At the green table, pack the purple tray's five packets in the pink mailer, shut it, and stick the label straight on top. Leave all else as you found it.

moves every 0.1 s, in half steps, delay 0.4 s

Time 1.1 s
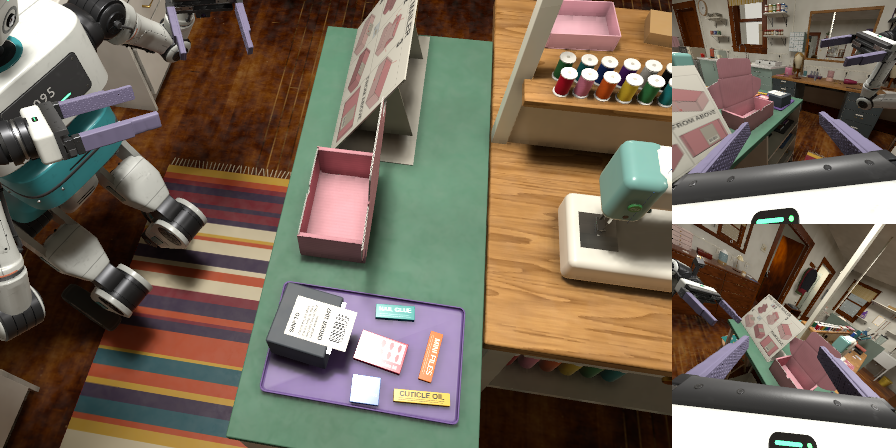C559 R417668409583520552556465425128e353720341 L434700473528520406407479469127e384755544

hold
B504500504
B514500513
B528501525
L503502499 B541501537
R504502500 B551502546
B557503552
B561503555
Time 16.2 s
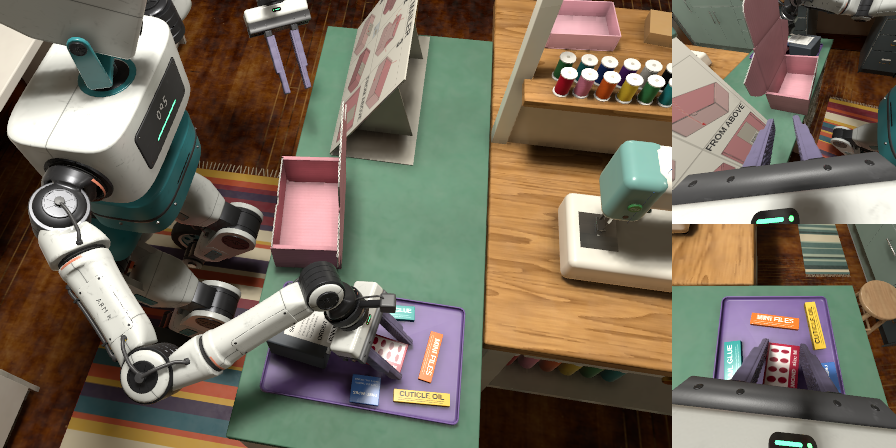C559 R524749325551584481464501407056e423714311 L475714458524564427405500468033e418692567

R483392514500496500500
R476392519500494500500
R468398526500494500500
R457406533500494500500
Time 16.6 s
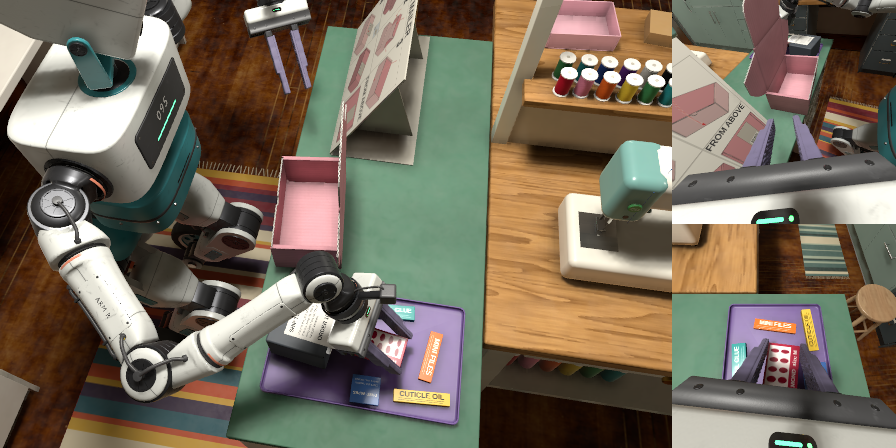C559 R523738325551584481465500406056e424710311 L475714458524564427405500468033e418692567

R447416542500494500500e497450494
R437426548500494500500e483434486 Le497498501
R430442557501492503500e475430484
R425458566501490503500e470438484
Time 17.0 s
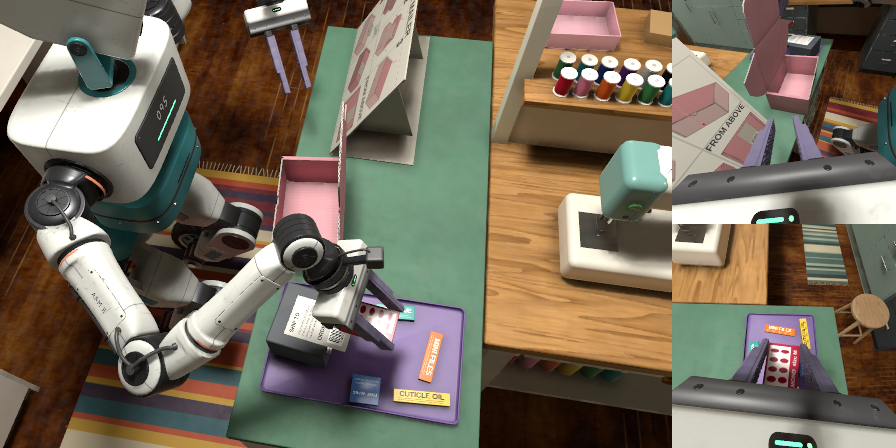C559 R517715330552584483469500405056e427701311 L475714458524564427405500468033e418692567

R425476575502490501500e470442488
R427494583502490501500e476450494
R438514589503488504500e495468504
R451532594503488504500
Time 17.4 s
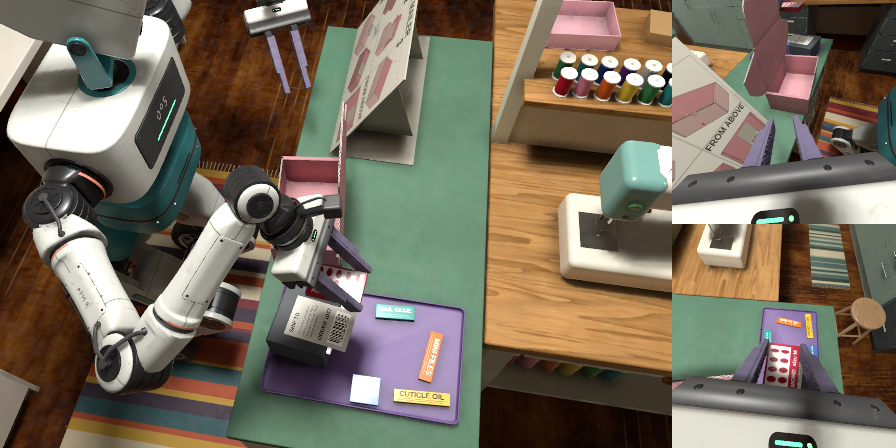C559 R503700341553583485475499403056e424688308 L475714458524564427405500468033e418692567

R471550596502488501500
R490564593502488501500
R508570586501488503500
R519574581502490501500
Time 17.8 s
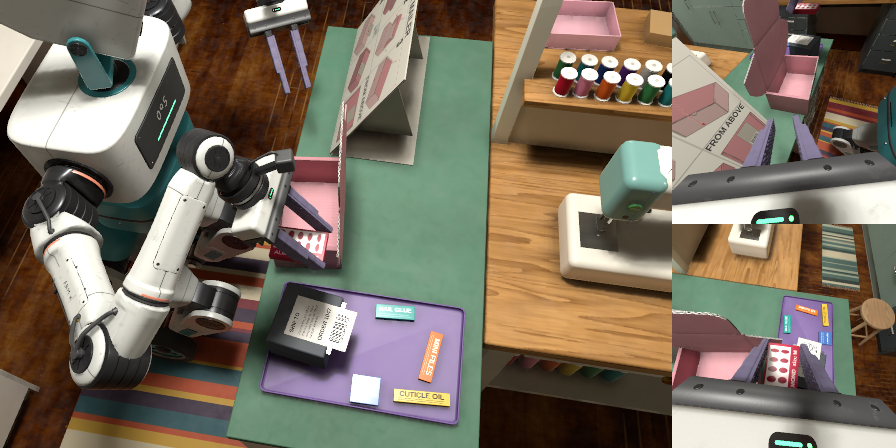C559 R488700359554584490482500402056e419678307 L475714458524564427405500468033e418692567

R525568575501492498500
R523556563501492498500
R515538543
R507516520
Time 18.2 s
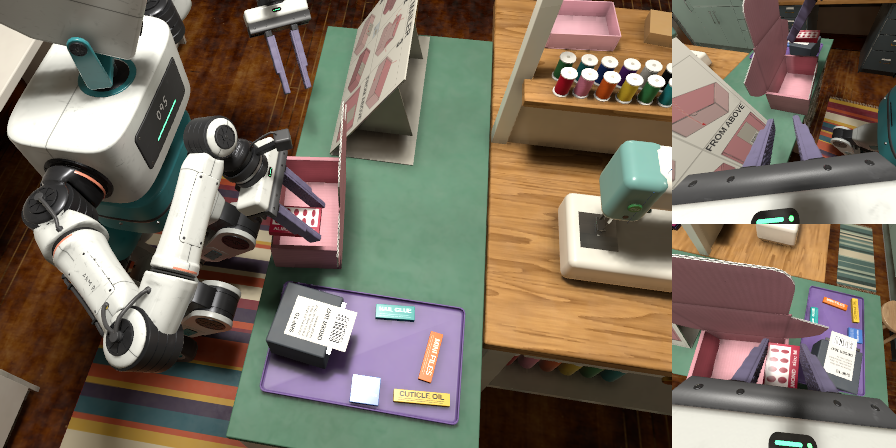C559 R487714379554584494490499400056e429680313 L475714458524564428405500468033e418692567

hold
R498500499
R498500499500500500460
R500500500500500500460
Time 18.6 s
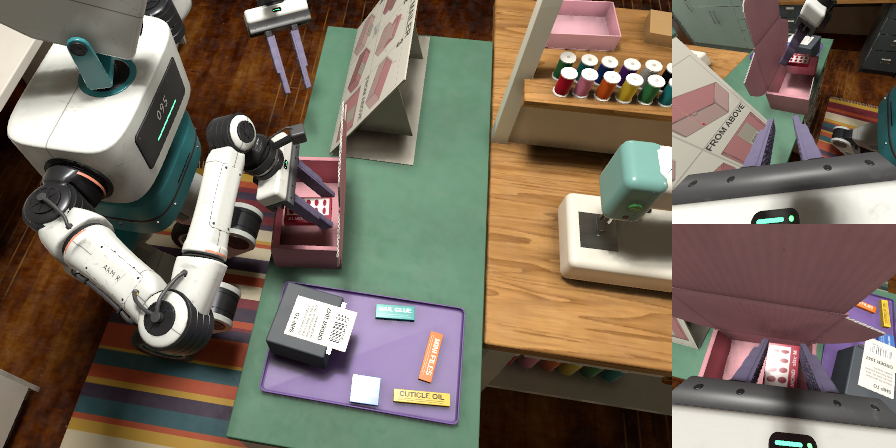C559 R491724391554584497495500400056e438685321 L475714458524564428405500468033e418692567

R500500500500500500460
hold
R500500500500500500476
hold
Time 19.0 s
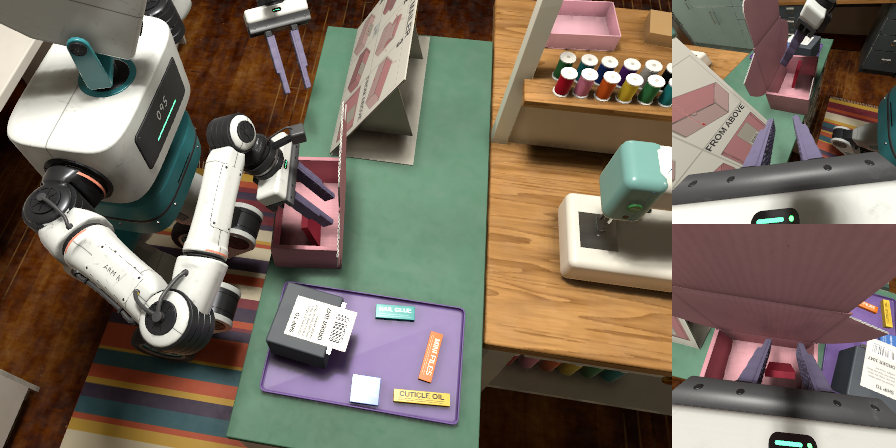C559 R491724391555584497495500400046e438685322 L475714458524564427405500468033e418692567

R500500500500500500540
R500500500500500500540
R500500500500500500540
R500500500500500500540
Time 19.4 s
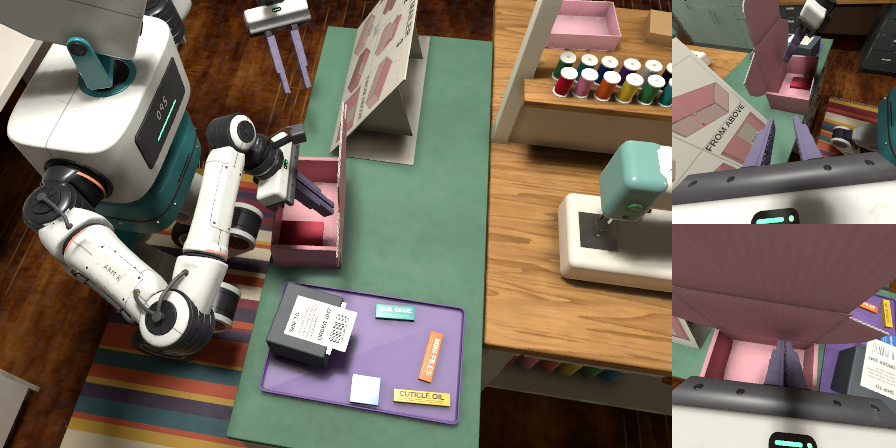C559 R491724391555584497495500400002e438686322 L475714458524564427405500468033e418692567

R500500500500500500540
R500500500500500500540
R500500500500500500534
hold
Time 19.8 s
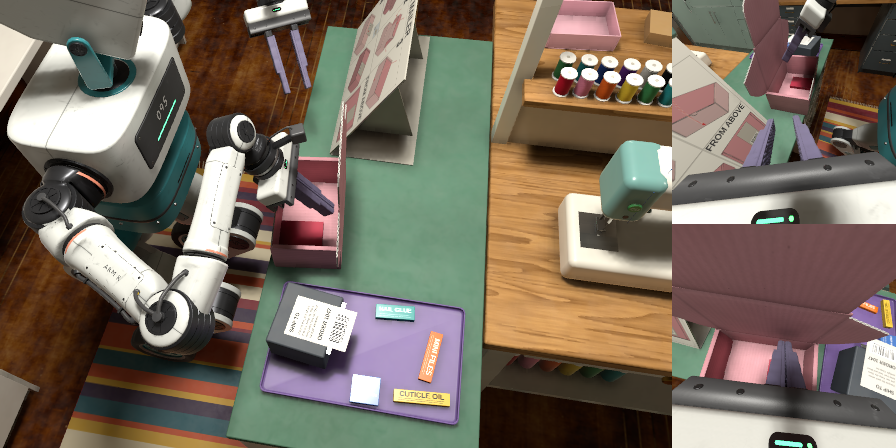C559 R491724391555584497495500400011e438686322 L475714458524564427405500468033e418692567

hold
hold
hold
R494514499500500504500
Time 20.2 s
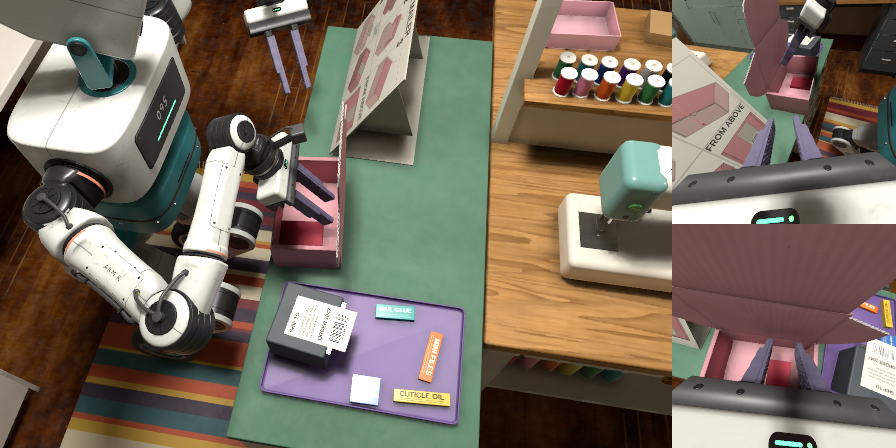C559 R491724391555584497495500400051e438686322 L475714458524564427405500468033e418692567

R486536501500500509500
R481556501500498512500
R481566501500498512500
R486570501
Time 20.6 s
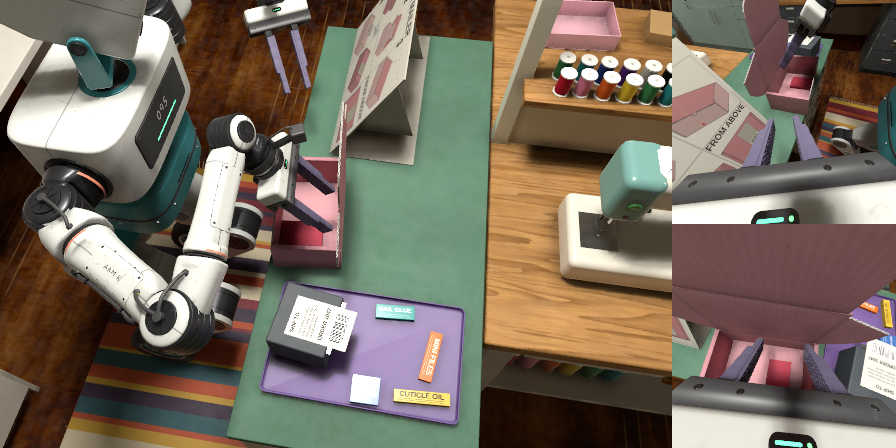C559 R491725391554584497495500400074e438686322 L475714458524564427405500468033e418692567

R490570501501500503500
R493562501
R497550501
R500530500
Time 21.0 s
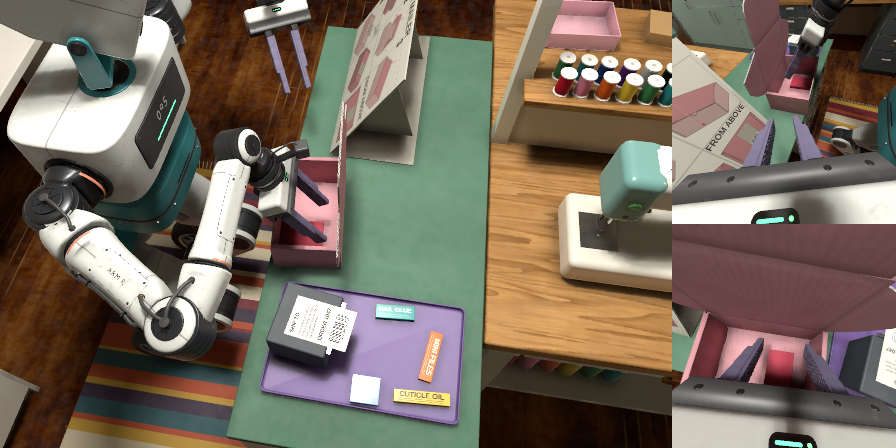C559 R488737391547588498495500400074e438691321 L475714458524564427405500468033e418692567

hold
hold
hold
hold
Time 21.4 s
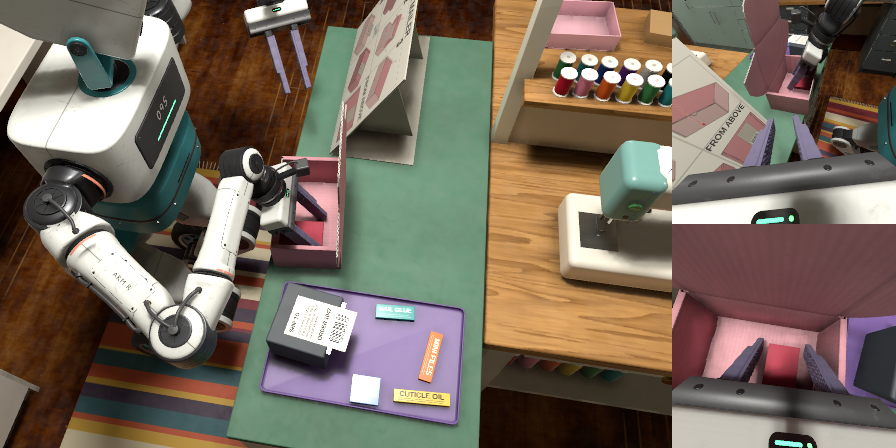C559 R486749391547588498495500400074e437698320 L475714458524564427405500468033e418692567

hold
R503500499
hold
R500500500
hold
R500500500500500500460
R500500500500500500460
R500500500500500500460
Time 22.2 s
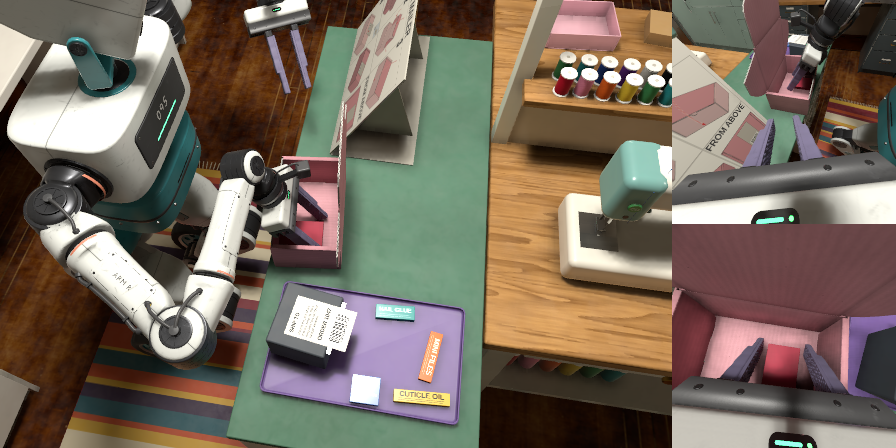C559 R487750391547588498495500400074e437699320 L475714458524564427405500468033e418692567

hold
R500500500500500500460
R500500500500500500490
R500500500500500500490
R507498499500500500490
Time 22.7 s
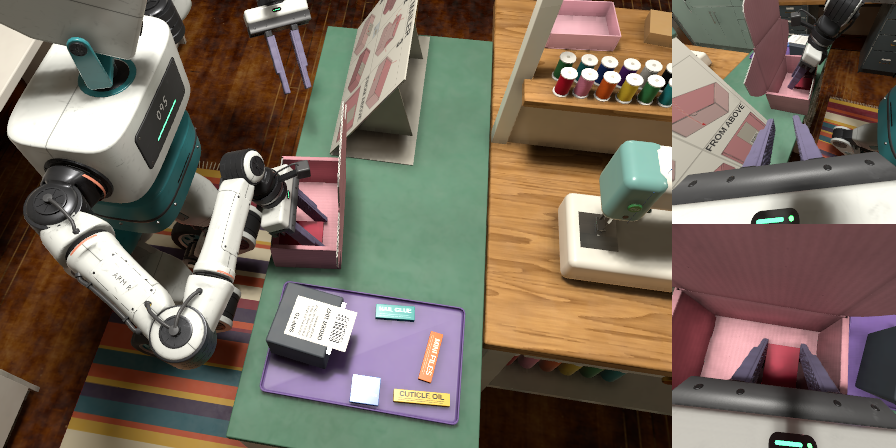C559 R487750391547588498495500400057e437699320 L475714458524564427405500468033e418692567

R519494499
R526496498
R524502497
R517504498500502500500
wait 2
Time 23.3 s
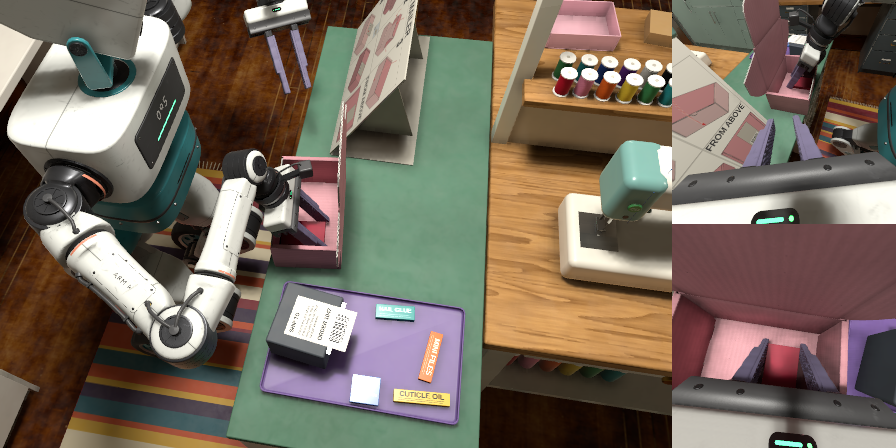C559 R489749391547588498495500400056e437698320 L475714458524564427405500468033e418692567

hold
hold
R500500500500500500510
R500500500500500500509
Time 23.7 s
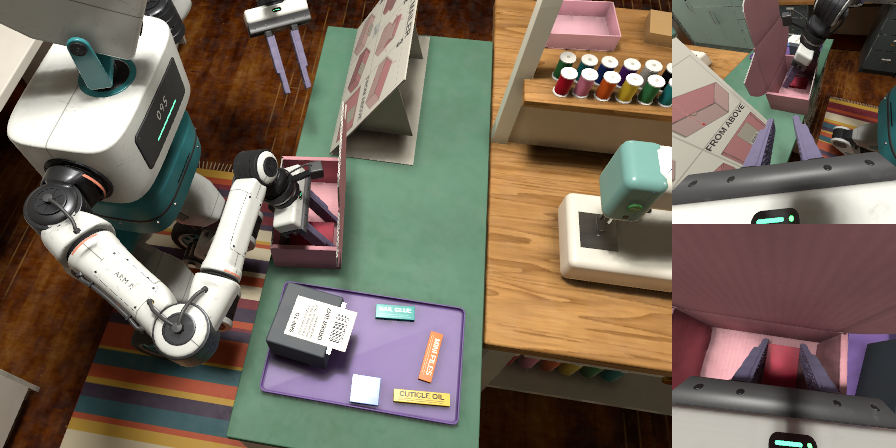C559 R492750391547588498494500400056e438699321 L475714458524564427405500468033e418692567

hold
hold
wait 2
R500494500
R496466500
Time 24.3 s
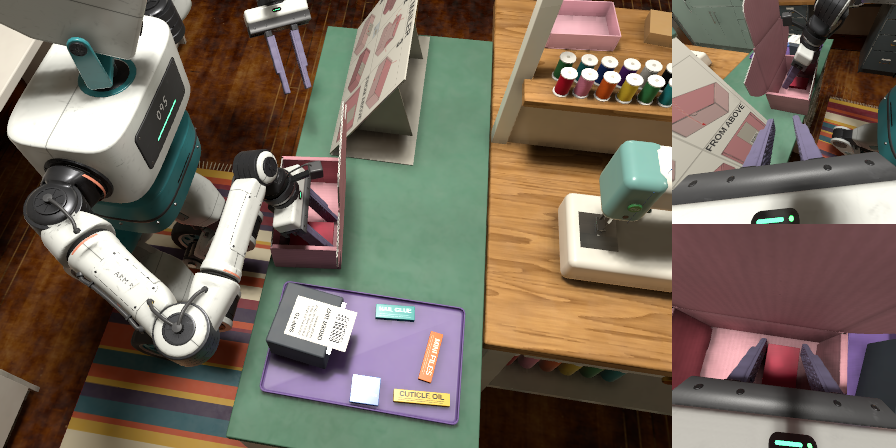C559 R492750391547588498494500400066e438699321 L475714458524564427405500468033e418692567

R489436499e501462498
R483412493e497448496 Le500500500
R482402483499500497500e488444489
R480406462e471454473
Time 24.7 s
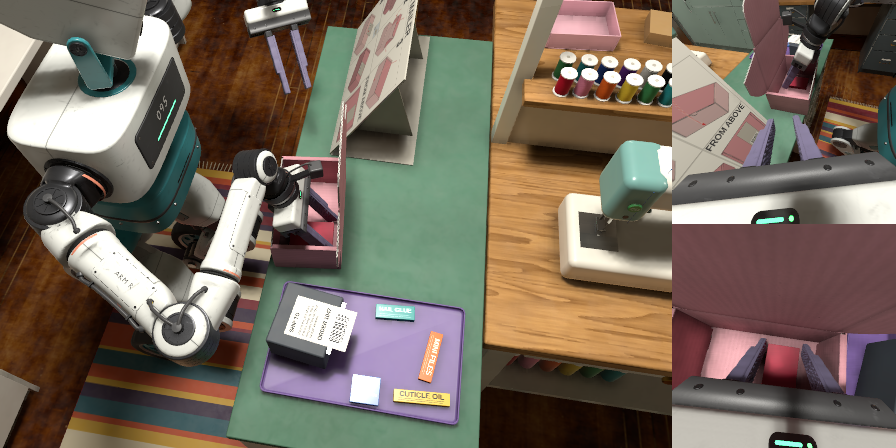C559 R492749390547588498494500400065e438698321 L475714458524564427405500468033e418692567

R480422437499502497500e455474457
R486452413e437490445
R494478399499502497500
R502494392
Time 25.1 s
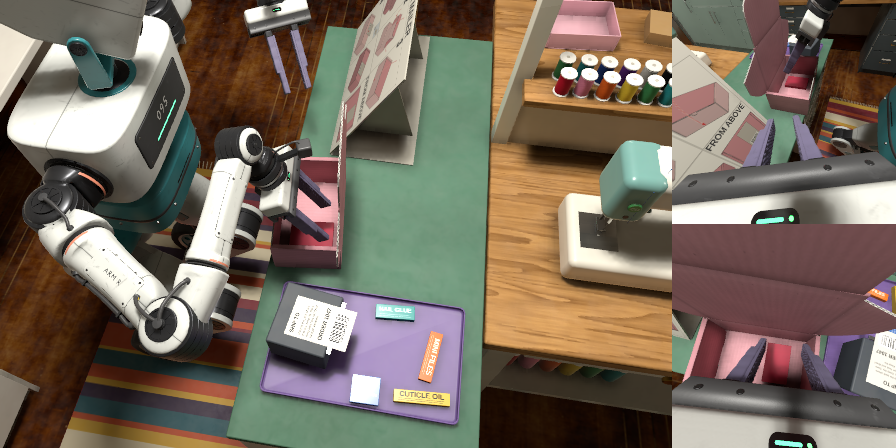C559 R488729388548588498495500400065e437688320 L475714458524564427405500468033e418692567

R508504390499500497500
R516508392499502497500
R524510394499502497500
R532512396499502497500
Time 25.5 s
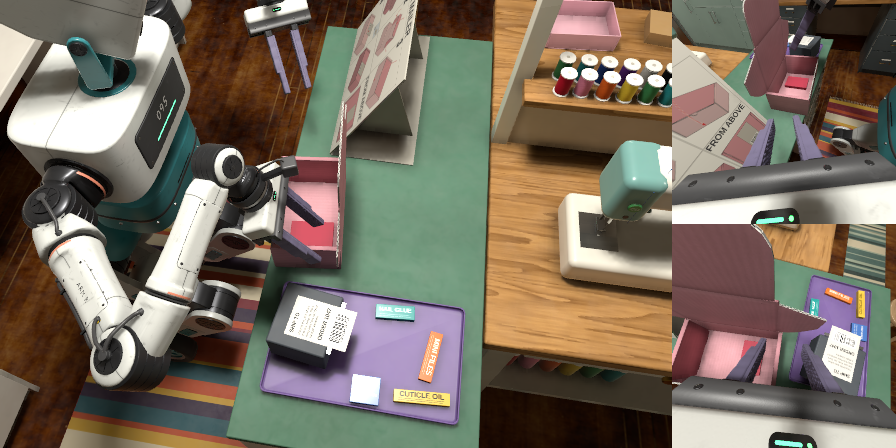C559 R486720368550586497494500400065e423686308 L475714458524564427405500468033e418692567

R538514398498502495500
R547512401
R556510405498502495500
R566512413498502495500
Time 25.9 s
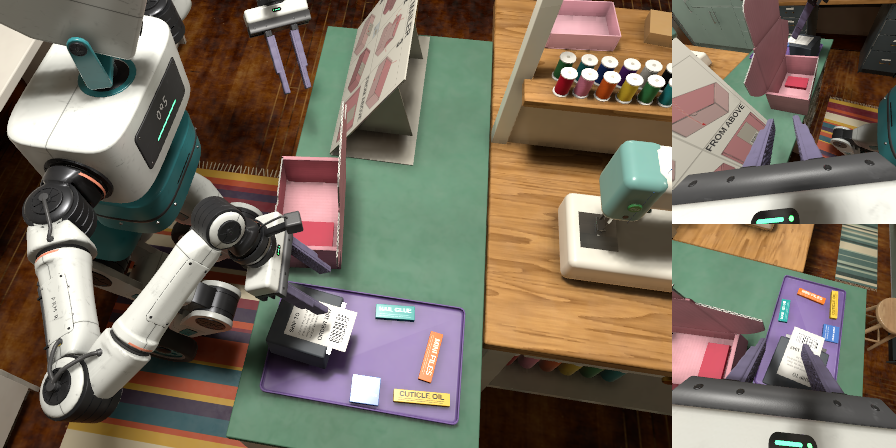C559 R490722345551586497493500400065e406690299 L475714458524564427405500468033e418692567

R574512422498502495500
R585512432498502495500e543502512
R592512443499502493500e551502519
R600516459498502492500e565502527
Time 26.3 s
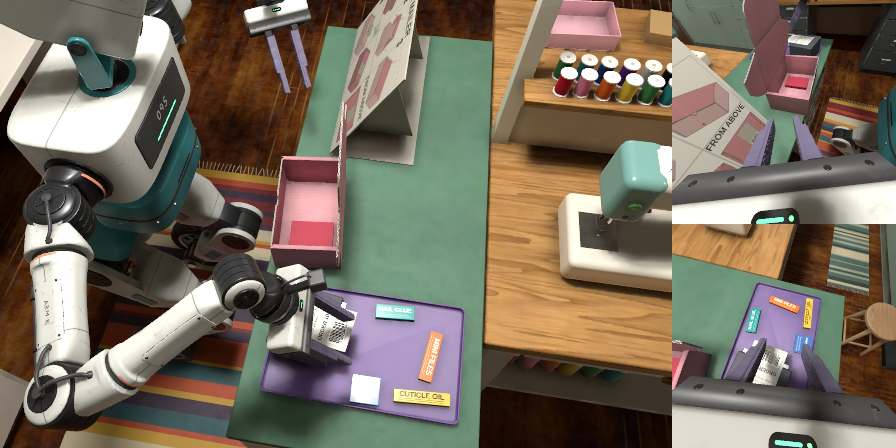C559 R501724324554584496492500400065e400693297 L475714458524564427405500468033e418692567

R599524472498504492500
R588526484498504492500
R567526494499502493500
R537516500
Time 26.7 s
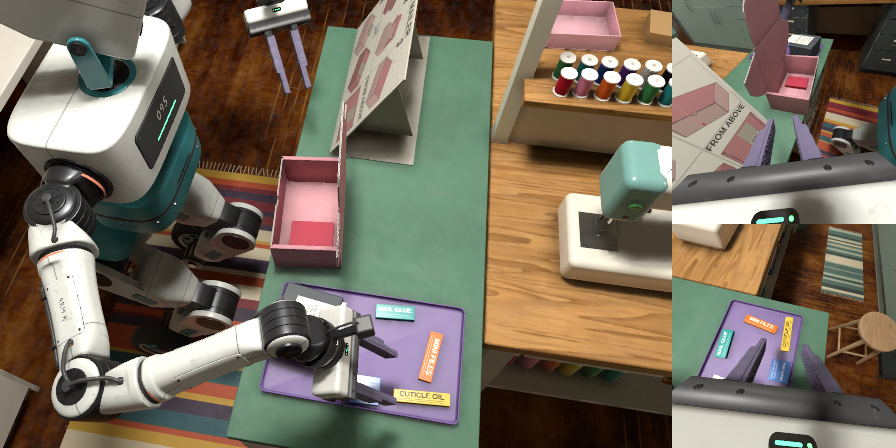C559 R519727309557582495491501400065e408694300 L475714458524564427405500468033e418692567

hold
R503500504
R501500503
hold
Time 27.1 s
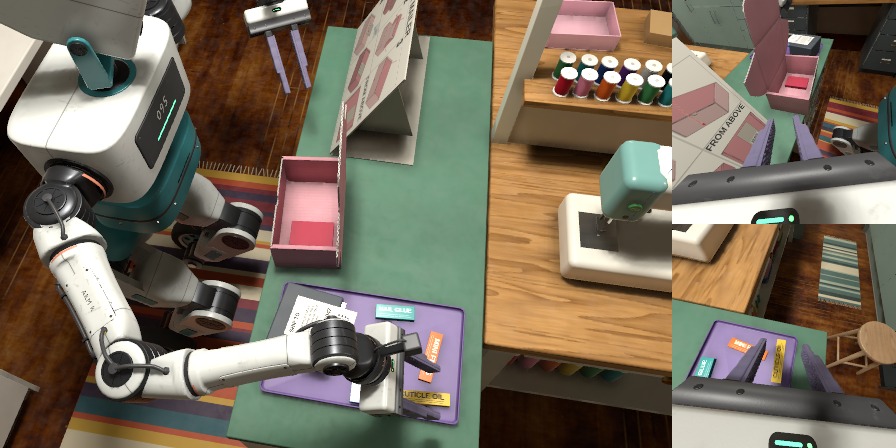C559 R536733306560580494490500401065e421696307 L475714458524564428405500468033e418692567

hold
hold
R504510500500500500473
R509520500
